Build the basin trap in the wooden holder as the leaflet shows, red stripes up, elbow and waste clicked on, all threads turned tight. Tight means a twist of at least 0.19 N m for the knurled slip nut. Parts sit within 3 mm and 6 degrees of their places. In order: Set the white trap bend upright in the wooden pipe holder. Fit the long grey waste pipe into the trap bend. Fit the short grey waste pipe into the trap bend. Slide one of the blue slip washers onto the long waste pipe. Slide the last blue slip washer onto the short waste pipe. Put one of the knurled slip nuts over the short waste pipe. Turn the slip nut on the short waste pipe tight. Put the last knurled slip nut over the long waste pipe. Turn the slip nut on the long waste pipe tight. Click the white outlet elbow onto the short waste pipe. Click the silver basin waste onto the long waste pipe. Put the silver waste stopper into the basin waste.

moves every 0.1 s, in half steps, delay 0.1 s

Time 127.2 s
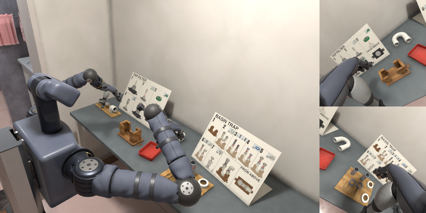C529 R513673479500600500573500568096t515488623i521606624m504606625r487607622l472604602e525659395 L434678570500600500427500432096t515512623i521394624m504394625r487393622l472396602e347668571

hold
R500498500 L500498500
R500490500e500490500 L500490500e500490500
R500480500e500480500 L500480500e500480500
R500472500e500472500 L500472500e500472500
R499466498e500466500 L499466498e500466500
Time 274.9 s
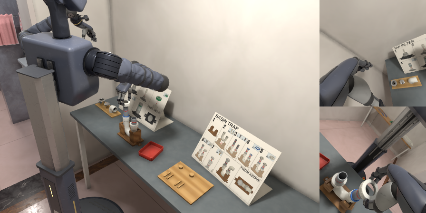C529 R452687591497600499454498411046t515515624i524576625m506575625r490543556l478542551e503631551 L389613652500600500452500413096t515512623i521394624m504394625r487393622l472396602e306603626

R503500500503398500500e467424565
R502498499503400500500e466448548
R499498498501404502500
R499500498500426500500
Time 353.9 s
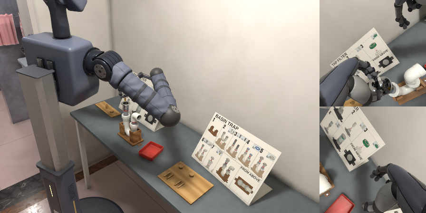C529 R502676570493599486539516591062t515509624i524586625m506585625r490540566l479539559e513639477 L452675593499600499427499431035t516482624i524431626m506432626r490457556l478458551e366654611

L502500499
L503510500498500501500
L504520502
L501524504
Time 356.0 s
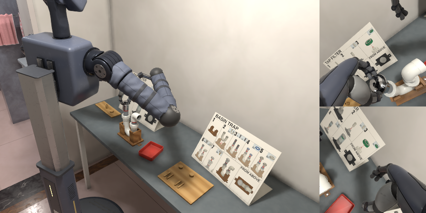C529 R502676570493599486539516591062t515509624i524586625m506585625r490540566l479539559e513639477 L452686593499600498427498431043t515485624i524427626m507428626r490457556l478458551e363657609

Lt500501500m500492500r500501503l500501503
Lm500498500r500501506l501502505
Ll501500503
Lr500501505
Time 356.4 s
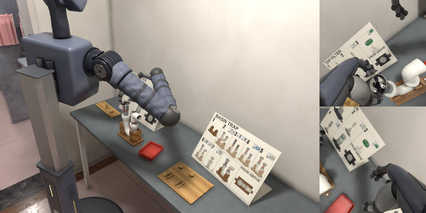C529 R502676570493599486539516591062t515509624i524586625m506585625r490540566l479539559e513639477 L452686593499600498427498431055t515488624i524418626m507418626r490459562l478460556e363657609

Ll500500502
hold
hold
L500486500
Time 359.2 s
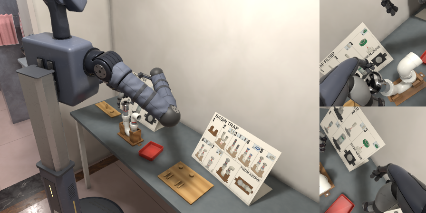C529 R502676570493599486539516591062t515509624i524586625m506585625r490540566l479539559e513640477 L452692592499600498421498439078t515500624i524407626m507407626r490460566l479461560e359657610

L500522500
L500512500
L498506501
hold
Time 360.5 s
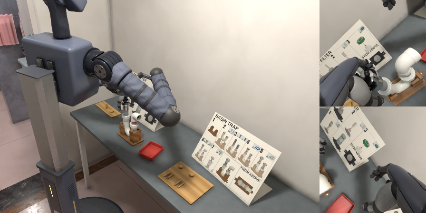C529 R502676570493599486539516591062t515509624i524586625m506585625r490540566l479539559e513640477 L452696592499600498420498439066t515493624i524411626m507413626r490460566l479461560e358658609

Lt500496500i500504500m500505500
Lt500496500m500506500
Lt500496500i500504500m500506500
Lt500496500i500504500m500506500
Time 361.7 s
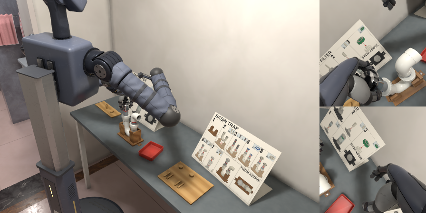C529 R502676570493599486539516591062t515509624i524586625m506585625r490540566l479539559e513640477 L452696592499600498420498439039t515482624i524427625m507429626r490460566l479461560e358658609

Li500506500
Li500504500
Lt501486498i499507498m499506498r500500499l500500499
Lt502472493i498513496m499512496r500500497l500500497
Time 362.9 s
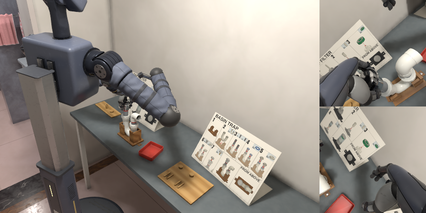C529 R502676570493599486539516591062t515509624i524586625m506585625r490540566l479539559e513640477 L452696592500600498420499439032t515478624i524431626m506431625r491460559l479460553e358658608

L503496490502500499500r499499499l500499499
L503496490503500498500
L503496490503500498500
L503496490r500499499l500499499
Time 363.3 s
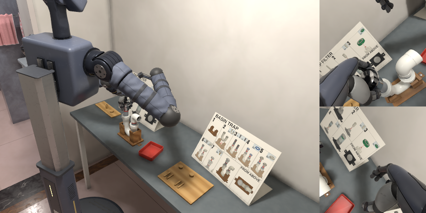C529 R502676570493599486539516591062t515509624i524586625m506585625r490540566l479539559e513640477 L453696590501600501421501439032t515478624i524431626m506431625r490459557l479459552e359659607

L504498495502500499500
hold
Lr500499499
hold
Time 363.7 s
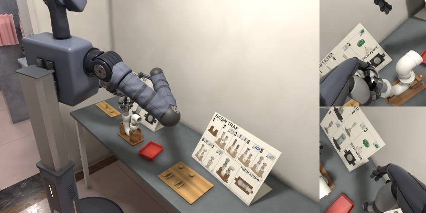C529 R502676570493599486539516591062t515509624i524586625m506585625r490540566l479539559e513640477 L453695590502600502421502439032t515478624i524431626m506431625r490458556l478459551e359660607

hold
L498500501
L497500502
L498500504
L498502504
L498502504
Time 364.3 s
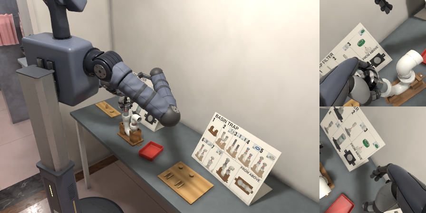C529 R502676570493599486539516591062t515509624i524586625m506585625r490540566l479539559e513640477 L453695590502600502420502439032t515478624i524431626m506431625r490458556l478459551e359659607

L496502505
L498502507e498494507
hold
L498500504
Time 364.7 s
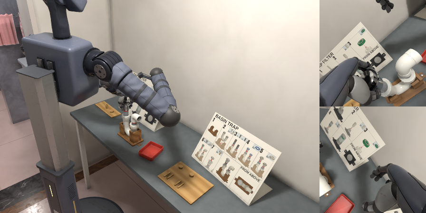C529 R502676570493599486539516591062t515509624i524586625m506585625r490540566l479539559e513640477 L452696591502600501421502439032t515478624i524431626m506431625r490458556l478459551e358659608

L496500505
L498500504
hold
hold
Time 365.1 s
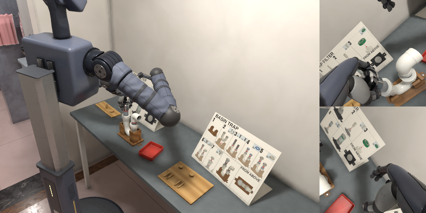C529 R502676570493599486539516591062t515509624i524586625m506585625r490540566l479539559e513639477 L452696592502600501421502439032t515478624i524431626m506431625r490458556l478459551e357659608

L498500501
L496500501
hold
hold
hold
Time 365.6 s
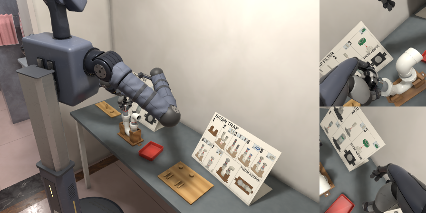C529 R502676570493599486539516591062t515509624i524586625m506585625r490540566l479539559e513639477 L452696592502600501421502439032t515478624i524431626m506431625r490458556l478459551e357659608

Lt502483496i498511497m500509497
Lt499500500i500501500m500501500
Lt500501500i500498500m500499500
Lt500502500i500497500m500497500
Lt500503500i500496500m500496500
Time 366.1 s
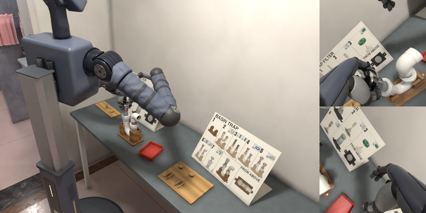C529 R502676570493599486539516591062t515509624i524586625m506585625r490540566l479539559e513639477 L452696592502600501421502439036t515481624i525430626m506430625r490458556l478459551e357659608

Lt500507500i500491500m500492500r500501502l500501501
Lt500514500i500485500m500485500r500503503l500501504
Lt500515500i499483499m500483500r500501506l500501503
Lr500500504l501501505
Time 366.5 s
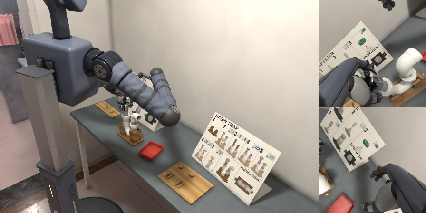C529 R502676570493599486539516591062t515509624i524586625m506585625r490540566l479539559e513639477 L452696592502600501421502439053t515488624i525420626m506420625r490459558l478459553e357659608

Lm500494500r500500503l501501504
Li500498500r500500502l501501504
Lr500500502l500500502
Lr500500502l500500502
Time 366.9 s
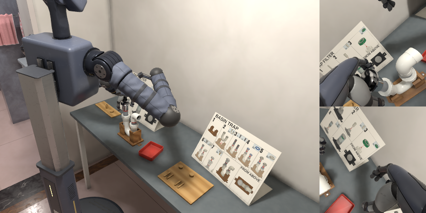C529 R502676570493599486539516591062t515509624i524586625m506585625r490540566l479539559e513639477 L452696592502600501421502439076t515499624i524408625m506408625r490460563l479461558e357659608

Lr500500502l500500501
Lr500500502
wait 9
L500486500
L500462500
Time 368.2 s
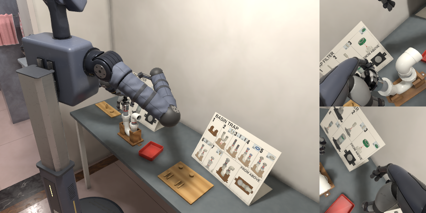C529 R502676570493599486539516591062t515509624i524586625m506585625r490540566l479539559e513639477 L452696592502600501421502439076t515499624i524407625m506408625r490460566l479461560e357659608

L500438500
L498424497e523480517
L488418491498500501500e524478519
L471418479498500504500e521482514
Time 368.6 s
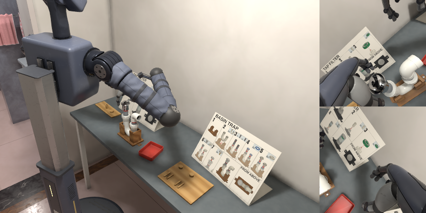C529 R502676570493599486539516591062t515509624i524586625m506585625r490540566l479539559e513639477 L451684592502600502421503439076t515499624i524408625m506408625r490460566l479461560e360656611

L465428471e518488507
L470444470500500500500e514494502
L480466480502500499500e510498500
L491488492e506500501
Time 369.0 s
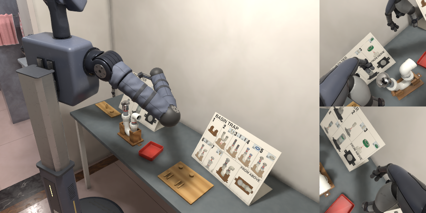C529 R502676570493599486539516591062t515509624i524586625m506585625r490540566l479539559e513639477 L445668586502600501420502439076t515499624i524408625m506408625r490460566l479461560e364653613

hold
hold
hold
hold
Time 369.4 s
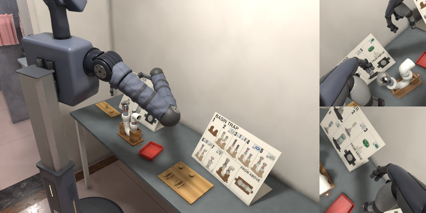C529 R502676570493599486539516591062t515509624i524586625m506585625r490540566l479539559e513640477 L444667585501600501421502439076t515499624i524408625m506408625r490460566l479461560e364653613

hold
hold
hold
hold
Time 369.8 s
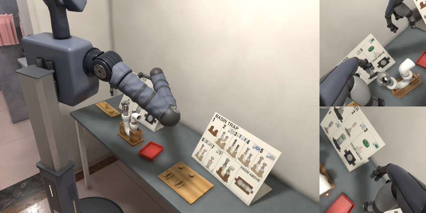C529 R502676570493599486539516591062t515509624i524586625m506585625r490540566l479539559e513640477 L444667585501600501421502439076t515499624i524408625m506408625r490460566l479461560e364653613

hold
hold
hold
hold
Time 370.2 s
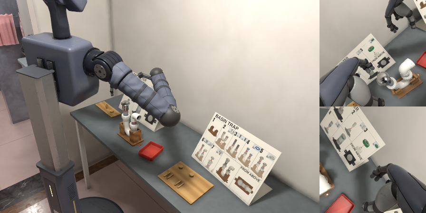C529 R502676570493599486539516591062t515509624i524586625m506585625r490540566l479539559e513640477 L444667585501600501421502439076t515499624i524408625m506408625r490460566l479461560e364653613

hold
hold
hold
hold
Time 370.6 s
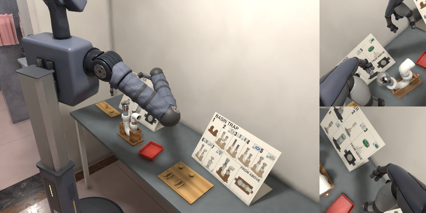C529 R502676570493599486539516591062t515509624i524586625m506585625r490540566l479539559e513640477 L444667585501600501421502439076t515499624i524408625m506408625r490460566l479461560e364653613

done
